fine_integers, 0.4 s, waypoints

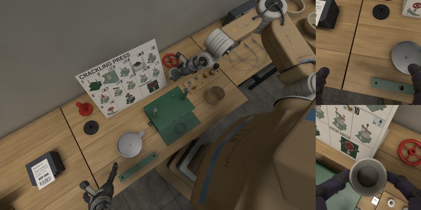R 458 -228 178, 49 7 -87, 14 -99 0, 51, tips 0 -34 146, 0 33 146. L 392 362 203, 50 -5 -87, -10 -100 0, 126, tips 0 75 146, 0 -74 147. Base. Camera 274 164 855, 20 -27 -94, -78 -62 1
45828,-22787,17758,-29930,-2108,-7981,5082,0,-3434,14589,0,3307,14638,39181,36178,20306,30080,-1471,8030,12610,0,7453,14603,0,-7406,14655,0,0,0

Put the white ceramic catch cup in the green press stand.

41019,-12061,19534,-29052,-5431,-7448,3577,0,-2273,14344,0,1663,14263,39183,36215,20313,30080,-1482,8045,12610,0,7458,14600,0,-7410,14652,17,-6,1
